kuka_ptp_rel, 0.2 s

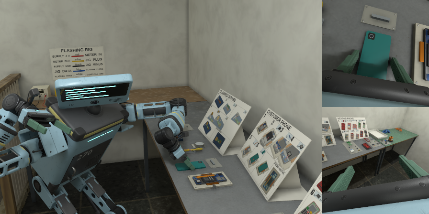R joints 57 86 49 138 -91 88 22, 376 -378 1171, 95 6 -30, 17 -92 35, 110. L joints 133 40 -102 118 -120 102 122, 545 244 817, 43 44 -79, 71 -71 -1, 77. Torso joints 263. Base. Camera 1224 -974 1540, -55 79 -29, 83 56 -3

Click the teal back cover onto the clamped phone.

L: PTP_REL {A1 -0.04, A2 -0.04, A3 -0.03, A4 -0.06, A5 -0.04, A6 -0.02, A7 -0.02}
L: GRIP(56.4)
